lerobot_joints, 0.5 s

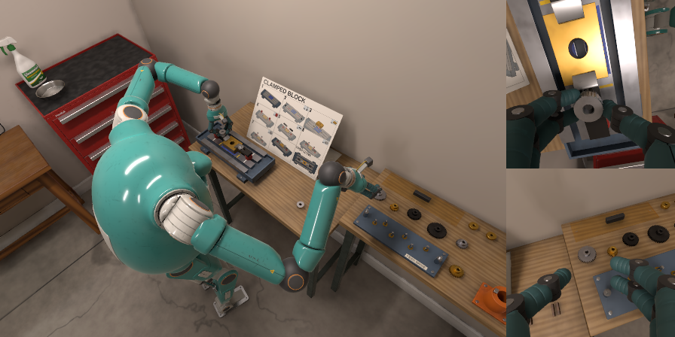R joints 38 51 4 111 41 -92 117, 563 -391 230, 69 -6 -72, -9 -100 0, 41, tips 0 -30 145, 12 29 146, -12 29 147. L joints 70 77 -62 127 87 -85 61, 360 246 118, 0 0 -100, -100 9 0, 19, tips 0 18 144, 12 -19 146, -12 -17 146. Torso joints 476. Base. Camera 5 -710 1066, 28 56 -78, 82 -56 -11
{"right_j1.pos": 37.7, "right_j2.pos": 51.5, "right_j3.pos": 3.9, "right_j4.pos": 110.9, "right_j5.pos": 40.5, "right_j6.pos": -91.9, "right_j7.pos": 116.7, "right_grip.pos": 33, "right_thumb_x.pos": 0.0, "right_thumb_y.pos": -29.7, "right_thumb_z.pos": 145.5, "right_index_x.pos": 11.5, "right_index_y.pos": 28.7, "right_index_z.pos": 146.2, "right_middle_x.pos": -11.5, "right_middle_y.pos": 29.1, "right_middle_z.pos": 147.0, "left_j1.pos": 70.4, "left_j2.pos": 76.7, "left_j3.pos": -62.3, "left_j4.pos": 127.3, "left_j5.pos": 86.6, "left_j6.pos": -84.7, "left_j7.pos": 61.4, "left_grip.pos": 15, "left_thumb_x.pos": 0.0, "left_thumb_y.pos": 18.1, "left_thumb_z.pos": 144.4, "left_index_x.pos": 11.5, "left_index_y.pos": -18.7, "left_index_z.pos": 145.9, "left_middle_x.pos": -11.5, "left_middle_y.pos": -17.4, "left_middle_z.pos": 146.2, "t1.pos": 476.4, "forward.pos": 0.0, "left.pos": 0.0, "turn_left.pos": 0.0}

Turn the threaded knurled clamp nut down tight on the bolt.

{"right_j1.pos": 37.8, "right_j2.pos": 51.5, "right_j3.pos": 3.9, "right_j4.pos": 111.0, "right_j5.pos": 40.5, "right_j6.pos": -92.0, "right_j7.pos": 116.8, "right_grip.pos": 33, "right_thumb_x.pos": 0.0, "right_thumb_y.pos": -30.6, "right_thumb_z.pos": 145.4, "right_index_x.pos": 11.5, "right_index_y.pos": 28.8, "right_index_z.pos": 146.1, "right_middle_x.pos": -11.5, "right_middle_y.pos": 29.0, "right_middle_z.pos": 147.1, "left_j1.pos": 69.9, "left_j2.pos": 77.0, "left_j3.pos": -62.1, "left_j4.pos": 127.6, "left_j5.pos": 86.3, "left_j6.pos": -84.3, "left_j7.pos": -2.2, "left_grip.pos": 4, "left_thumb_x.pos": 0.0, "left_thumb_y.pos": -12.8, "left_thumb_z.pos": 127.4, "left_index_x.pos": 11.5, "left_index_y.pos": 7.2, "left_index_z.pos": 134.1, "left_middle_x.pos": -11.5, "left_middle_y.pos": 7.8, "left_middle_z.pos": 134.8, "t1.pos": 476.2, "forward.pos": -0.1, "left.pos": -0.1, "turn_left.pos": 0.0}
